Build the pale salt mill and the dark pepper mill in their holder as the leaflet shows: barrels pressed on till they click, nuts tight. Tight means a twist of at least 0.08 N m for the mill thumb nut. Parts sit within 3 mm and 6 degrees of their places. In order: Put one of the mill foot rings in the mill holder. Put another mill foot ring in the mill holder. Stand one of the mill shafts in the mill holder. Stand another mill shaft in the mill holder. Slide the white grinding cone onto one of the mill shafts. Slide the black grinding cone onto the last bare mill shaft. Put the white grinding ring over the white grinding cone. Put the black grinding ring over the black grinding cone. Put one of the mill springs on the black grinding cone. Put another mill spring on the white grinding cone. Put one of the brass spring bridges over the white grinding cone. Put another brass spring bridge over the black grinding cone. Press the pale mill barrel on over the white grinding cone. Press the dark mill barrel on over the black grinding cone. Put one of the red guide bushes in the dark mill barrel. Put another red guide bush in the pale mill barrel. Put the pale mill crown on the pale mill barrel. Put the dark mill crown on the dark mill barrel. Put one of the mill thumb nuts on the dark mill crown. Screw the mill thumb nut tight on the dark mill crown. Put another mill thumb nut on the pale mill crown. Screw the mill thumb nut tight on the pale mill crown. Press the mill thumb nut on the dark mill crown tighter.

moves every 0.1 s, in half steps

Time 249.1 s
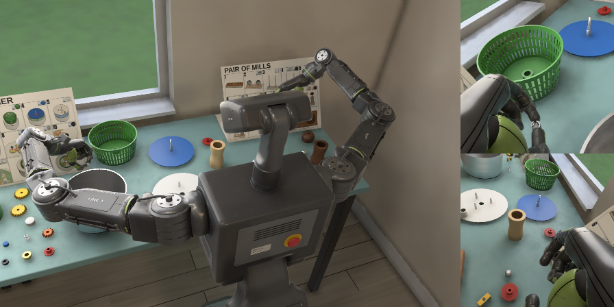C543 R567718546493591458401500516024t516520606i517574608m506544574r490540566l478539560e630689501 L400750498542590490476500403001t517465606i519443608m506455563r490458556l478458551e408704414

L587434548500516500500e504470530
L598446539500516500500
L609462530500516500500
L617474524502516499500
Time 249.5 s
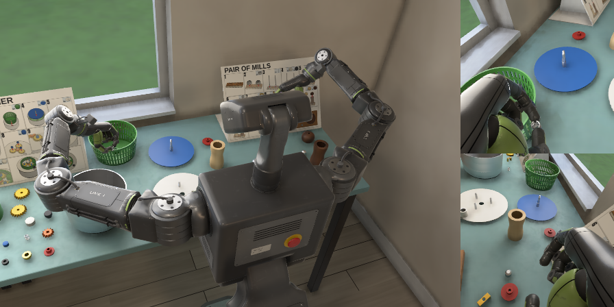C543 R567718546493591458401500516024t516520606i517574608m506544574r490540566l478539560e630689501 L422740507540590484464500407002t517465606i519443608m506455563r490457556l478458551e409699419

L621484516502514499500
L621492513500514500500e508494522
L623496512499516498500
L624496510500516497500
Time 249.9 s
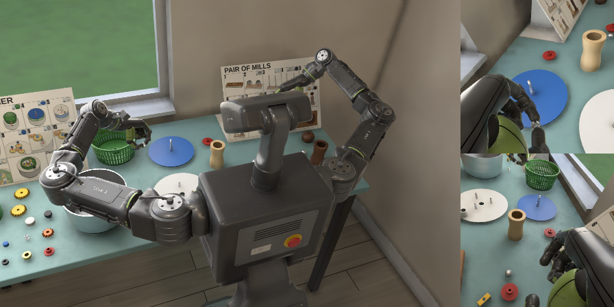C543 R567718546493591458401500516024t516520606i517574608m506544574r490540566l478539560e630689501 L449738510538590479453499412002t517465606i519443608m506455563r490457556l478458551e411699423

L626498509502514499500
L623496509502514499500e523496548
L623496509500516500500
L623496509500516500500
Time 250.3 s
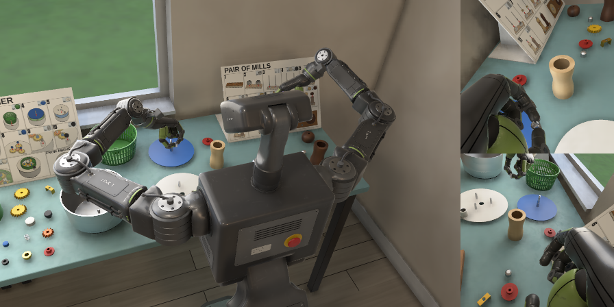C543 R567718546493591458401500516024t516520606i517574608m506544574r490540566l478539560e630689501 L476738513535590475443499418002t517465606i519443608m506455563r490457556l478458551e416699434

L622496507502514499500
L623496506502514499500
L622494502500516500500e552496561
L622490499500516500500e557488562
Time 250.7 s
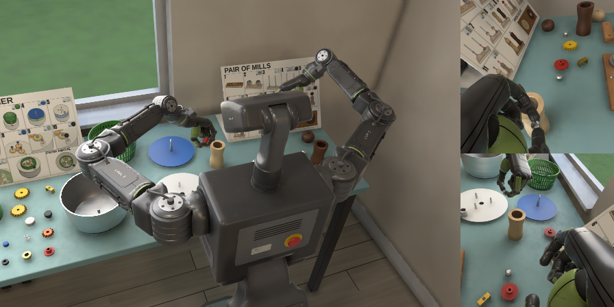C543 R567718546493591458401500516024t516520606i517574608m506544574r490540566l478539560e630689501 L503737514532590471434499425002t517465606i519443608m506455563r490457556l478458551e425699447

L621486494502514499500e559486557
L621484490502514499500
L620480483502514499500t502495498i501506496
L617476480502514499500
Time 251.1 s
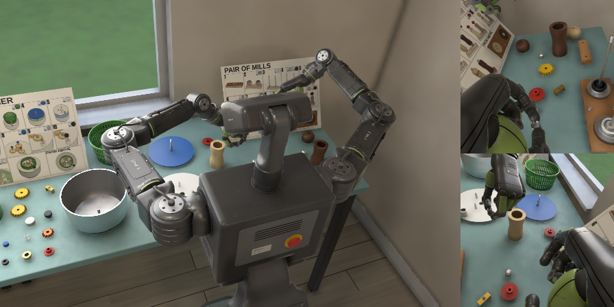C543 R567718546493591458401500516024t516520606i517574608m506544574r490540566l478539560e630689501 L526735513529590468427499432002t517465606i519443608m506455563r490457556l478458551e439696459

L618474477500516500500
L618472474500516500500e585478542
L617472473502514499500
L610474470502514499500
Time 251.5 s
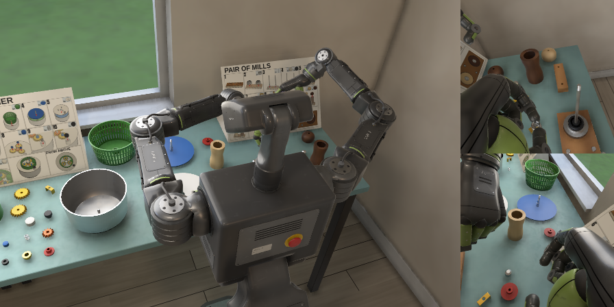C543 R567718546493591458401500516024t516520606i517574608m506544574r490540566l478539560e630689501 L555729507524590465419499442002t519466606i519443608m506455563r490457556l478458551e457692469

L593480471500512500500
L575484475502508499500
L549490481502506499500
L526496487
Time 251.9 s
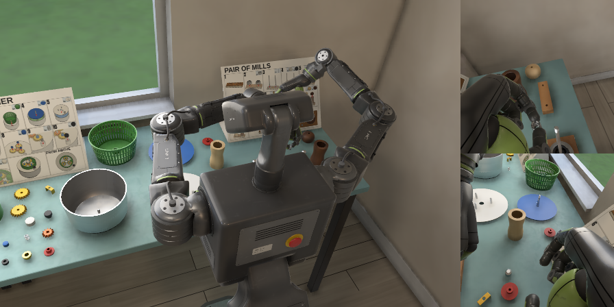C543 R567718546493591458401500516024t516520606i517574608m506544574r490540566l478539560e630689501 L570727503522590463415499447002t519466606i519443608m506455563r490457556l478458551e471691473

L509498492
L502498496
hold
hold
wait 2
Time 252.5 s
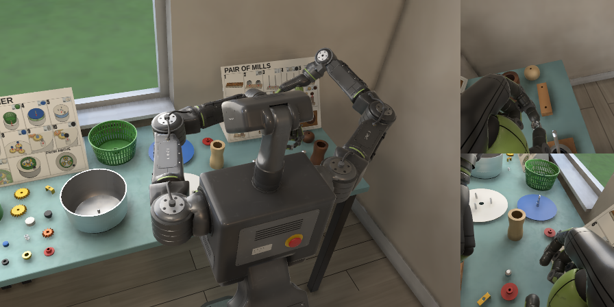C543 R567718546493591458401500516024t516520606i517574608m506544574r490540566l478539560e630689501 L571727503522590463415499447002t519466606i519443608m506455563r490457556l478458551e472691473

L496498495
hold
hold
hold
L499500496
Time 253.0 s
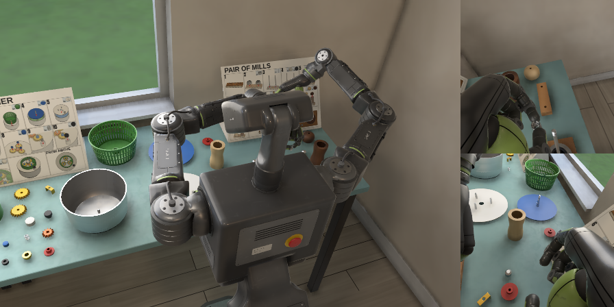C543 R567718546493591458401500516024t516520606i517574608m506544574r490540566l478539560e630689501 L570727503522590463415499447002t519466606i519443608m506455563r490457556l478458551e471691473

L500500490e500496500
L501498486e500496500
Re497498503 L501498486e500496500
L501500486e500500500
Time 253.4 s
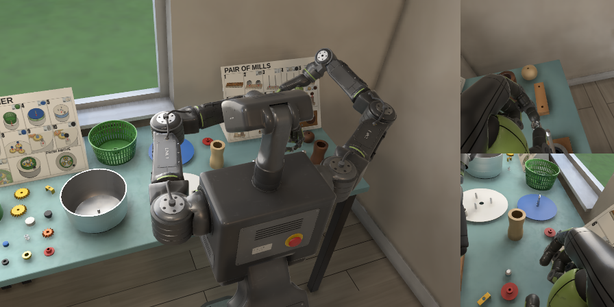C543 R567718546493590458401500516024t516520606i517574608m506544574r490540566l478539560e630689501 L571727501522590463415499447002t519466606i519443608m506455563r490457556l478458551e471690473

Re497506503 L501498486e500498500
L501498486e500500500
L500502487e500504500
L500500490e503498500
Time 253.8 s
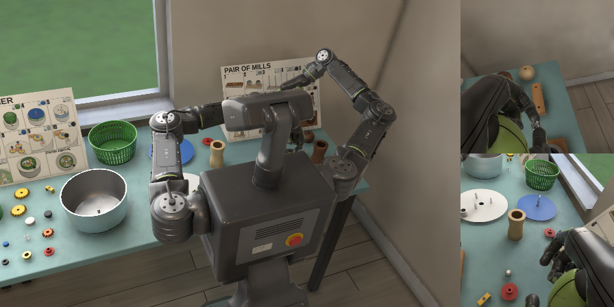C543 R567718546493591458401500516024t516520606i517574608m506544574r490540566l478539560e630688501 L571727498522590463415499447002t519466606i519443608m506455563r490457556l478458551e470690472

L499506493
L499508496
L500504497
L500508497
